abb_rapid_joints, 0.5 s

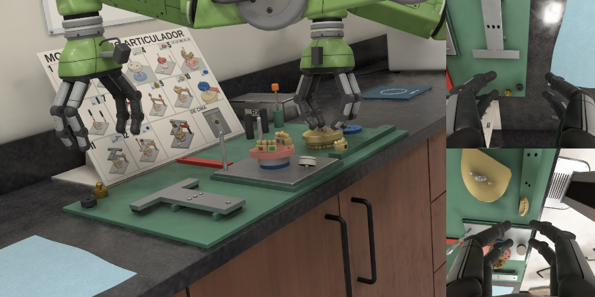R joints -32 -16 58 73 133 144 -31, 404 49 81, -2 17 -99, -99 -16 0, 28, tips 19 -22 146, 18 22 147, -18 22 147, -18 -21 146. L joints 25 23 50 37 124 142 11, 569 421 144, 0 0 -100, -2 100 0, 80, tips 18 48 147, 18 -48 147, -18 -48 147, -18 48 146. Torso joints 809. Base. Camera -199 929 327, 68 -68 -25, -72 -68 -13
T_ROB_R: MoveAbsJ [-31.9,-15.8,57.9,73.1,132.7,143.7,-30.5], vmax, fine, tool0;
T_ROB_R: g_MoveTo 28.2;
T_ROB_R: Set_thumb [18.6,-21.9,146.3];
T_ROB_R: Set_index [18.4,22.3,147.0];
T_ROB_R: Set_middle [-18.4,21.5,146.8];
T_ROB_R: Set_ring [-18.4,-21.4,146.5];
T_ROB_L: MoveAbsJ [24.6,22.5,50.4,37.4,124.3,142.5,10.9], vmax, fine, tool0;
T_ROB_L: g_MoveTo 80.2;
T_ROB_L: Set_thumb [18.4,47.9,146.5];
T_ROB_L: Set_index [18.4,-48.3,146.9];
T_ROB_L: Set_middle [-18.4,-47.9,146.8];
T_ROB_L: Set_ring [-18.4,47.9,146.4];
Set_torso [809.2];
Set_base [0.0,0.0,0.0];

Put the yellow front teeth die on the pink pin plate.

T_ROB_R: MoveAbsJ [-30.8,-17.4,54.8,77.6,134.4,141.4,-22.3], vmax, fine, tool0;
T_ROB_R: g_MoveTo 27.7;
T_ROB_R: Set_index [18.4,22.5,147.2];
T_ROB_R: Set_middle [-18.4,21.6,146.8];
T_ROB_R: Set_ring [-18.4,-22.0,146.4];
T_ROB_L: MoveAbsJ [24.6,22.6,50.3,37.4,124.3,142.4,10.9], vmax, fine, tool0;
T_ROB_L: g_MoveTo 80.6;
T_ROB_L: Set_thumb [18.4,47.3,146.5];
T_ROB_L: Set_index [18.4,-48.6,146.9];
T_ROB_L: Set_ring [-18.4,47.8,146.3];
Set_base [-0.1,0.0,0.0];
